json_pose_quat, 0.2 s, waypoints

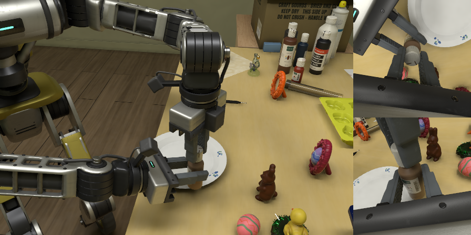R 541 228 84, 21 94 -27, 98 -22 0, 32. L 541 225 134, 0 0 -100, -25 97 0, 24. Camera 879 -76 541, -65 48 -59, 60 80 0
{"right": {"position": [0.541, 0.228, 0.084], "rotation": [0.378, -0.621, -0.497, -0.474], "gripper": 0.032}, "left": {"position": [0.541, 0.225, 0.134], "rotation": [0.002, 0.126, -0.992, 0.000], "gripper": 0.024}}

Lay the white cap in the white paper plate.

{"right": {"rotation": [0.380, -0.620, -0.495, -0.476], "gripper": 0.022}, "left": {"position": [0.541, 0.225, 0.135], "rotation": [0.005, 0.354, -0.935, 0.004], "gripper": 0.014}}
